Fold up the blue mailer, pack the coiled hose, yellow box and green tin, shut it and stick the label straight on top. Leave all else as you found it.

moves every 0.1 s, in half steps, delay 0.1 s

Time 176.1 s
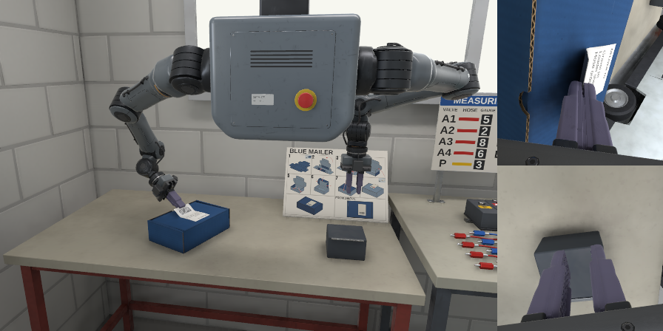C516 R592609552500600500599500489023e654513525 L439630570567557453547418468000e402533552

hold
hold
L498500501
hold
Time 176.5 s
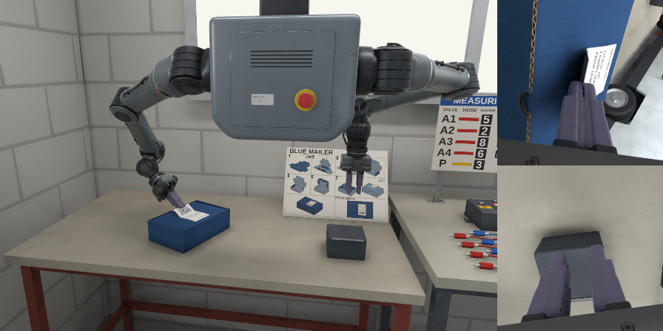C516 R592609552500600500599500489023e654513525 L439630570567557453547418467000e403533552

hold
L497500502
L490498507
L482496513e513492518
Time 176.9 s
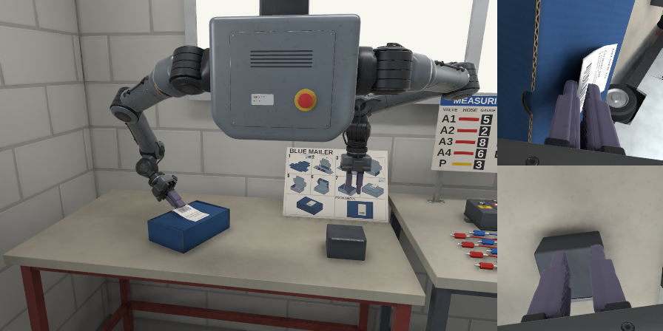C516 R592609552500600500599500489023e654513525 L438630571567557453547418467009e403533552

L476492518e517486523
L476490518e517486523
L483494510
L495498504
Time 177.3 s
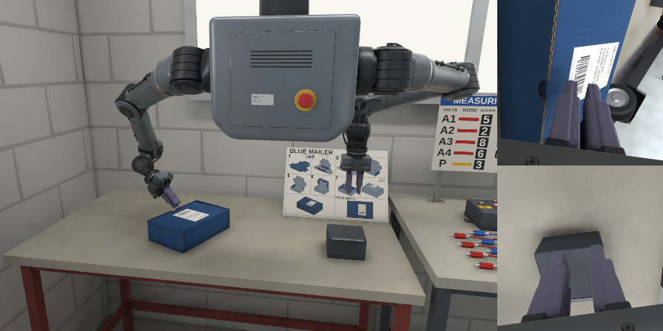C516 R592609552500600500599500489023e654513525 L433628574567557453547418467009e406531556

hold
hold
L504504492509500516503e449476458
L512508489521500532503e415462421
